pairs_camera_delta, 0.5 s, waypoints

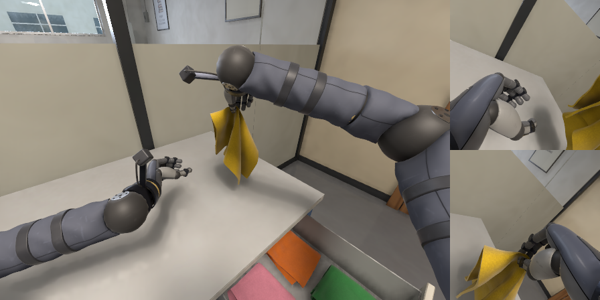R 27 -123 547, 5 56 82, 11 -82 56, 0, tips 17 45 122, 21 60 126, 4 60 125, -13 53 121, -28 55 109. L -126 50 541, 65 -6 76, 72 38 -59, 34, tips 15 -23 124, 21 -72 125, 4 -72 125, -13 -72 122, -27 -75 109. Base. Head -8 30. Camera 1309, 0 -87 -50

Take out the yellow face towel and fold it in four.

R: position x=-1 y=+0 z=+0 grip=+1 thumb thumb_x=+2 thumb_y=+24 thumb_z=-13 index index_x=-1 index_y=-20 index_z=-8 middle middle_x=+1 middle_y=-8 middle_z=-4 little little_x=+0 little_y=+0 little_z=+0 | L: position x=+64 y=-33 z=+15 rotation rx=+12.8 ry=-4.0 rz=-7.3 grip=-9 thumb thumb_x=+0 thumb_y=-5 thumb_z=+0 index index_x=+0 index_y=+5 index_z=+0 middle middle_x=+0 middle_y=+4 middle_z=+0 ring ring_x=+0 ring_y=+5 ring_z=+0 little little_x=+0 little_y=+5 little_z=+0 | base forward=+0 left=+0 turn_left=+0.1 | head pan=+0.1 tilt=+0.1
